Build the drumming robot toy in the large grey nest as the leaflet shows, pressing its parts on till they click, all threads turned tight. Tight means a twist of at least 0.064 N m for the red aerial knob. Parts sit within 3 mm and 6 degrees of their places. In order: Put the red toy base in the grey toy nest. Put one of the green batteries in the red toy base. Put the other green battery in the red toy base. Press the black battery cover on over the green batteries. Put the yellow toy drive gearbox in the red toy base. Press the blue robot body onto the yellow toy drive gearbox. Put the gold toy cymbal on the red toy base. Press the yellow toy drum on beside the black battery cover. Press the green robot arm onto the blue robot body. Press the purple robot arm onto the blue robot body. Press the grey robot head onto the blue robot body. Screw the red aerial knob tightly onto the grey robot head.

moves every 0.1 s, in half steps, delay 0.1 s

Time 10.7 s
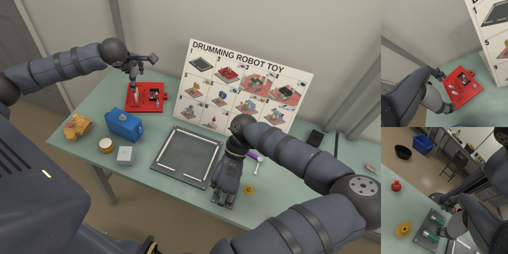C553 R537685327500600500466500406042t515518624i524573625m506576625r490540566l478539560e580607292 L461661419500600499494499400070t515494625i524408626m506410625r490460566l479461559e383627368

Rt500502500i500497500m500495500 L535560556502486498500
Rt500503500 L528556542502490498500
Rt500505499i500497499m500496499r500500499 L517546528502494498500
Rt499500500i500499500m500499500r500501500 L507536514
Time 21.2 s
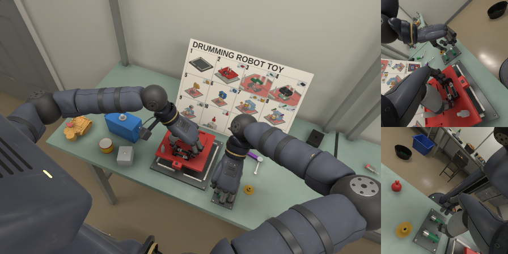C553 R538685327500600500466500406026t515526624i524567625m506567626r490540566l478539559e580607292 L504681359496600506407494535051t515487625i524421625m506421625r490458557l478459551e406641366

L500516498
hold
hold
hold
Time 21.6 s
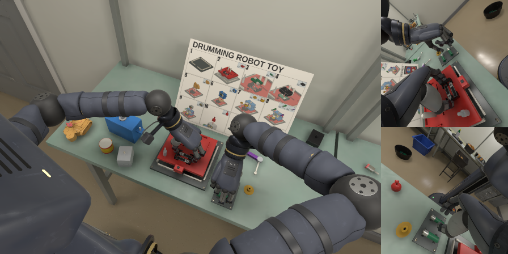C553 R537685327500600500466500406026t515526624i524567625m506567626r490540566l478539559e580607292 L505684358496600506407494537051t515487625i523421625m506421625r490457556l478459551e407642366

hold
L500506498502502500500
L500512498504502499500
L500514498
L498514498
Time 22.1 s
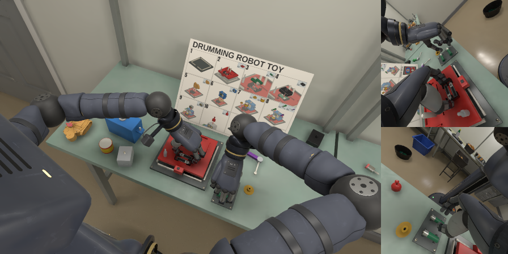C553 R537685327500600500466500406026t515526624i524567625m506567626r490540566l478539559e580607292 L505685358497600508408494538051t515487625i523421625m506421625r490457556l478459551e407643365

L501508494
L504502491
L504502493496500497500
L500506498493500496500
